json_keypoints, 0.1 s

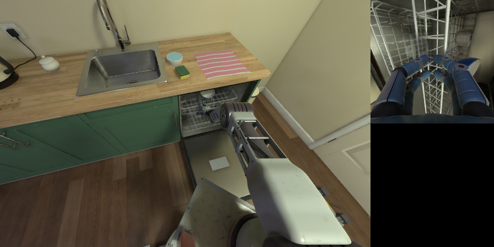R 944 445 57, 58 56 -58, 42 41 81, 8, tips 18 -14 148, 18 9 148, -18 10 147, -18 -12 148. Base. Camera 241 224 920, 48 27 -84, 48 -88 0
{"arm": {"points": [873.5, 377.6, 127.5, 937.8, 439.5, 46.1, 949.4, 450.9, 68.6], "thumb": [18.4, -14.3, 148.4], "index": [18.4, 9.3, 148.0], "middle": [-18.4, 10.4, 147.2], "ring": [-18.4, -12.2, 147.9]}, "base": [0.0, 0.0, 0.000]}

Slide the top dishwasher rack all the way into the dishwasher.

{"arm": {"points": [843.0, 347.7, 134.3, 882.0, 383.9, 4.7, 943.1, 444.7, 120.7], "thumb": [18.4, -73.2, 147.7], "index": [18.4, 74.0, 147.8], "middle": [-18.4, 75.4, 147.0], "ring": [-18.4, -75.8, 147.5]}}
